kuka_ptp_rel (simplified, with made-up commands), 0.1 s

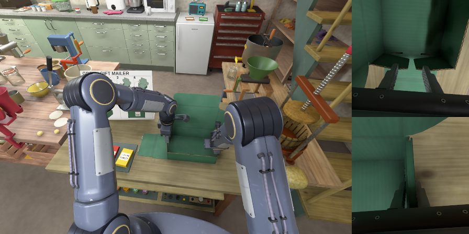R joints -37 60 -30 104 -75 7 86, 544 -96 24, 47 -7 -88, 11 -98 14, 18. L joints -3 45 8 92 -34 51 -55, 510 151 88, 1 0 -100, -100 -6 -1, 47. Torso joints 526. Base. Head 11 47. Camera 48 18 740, 67 14 -73, 20 -98 0

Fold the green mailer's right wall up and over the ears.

R: PTP_REL {A1 0.10, A2 -0.12, A3 0.03, A4 0.04, A5 0.39, A6 -0.07, A7 -0.47}
R: GRIP(14.5)
L: GRIP(48.0)
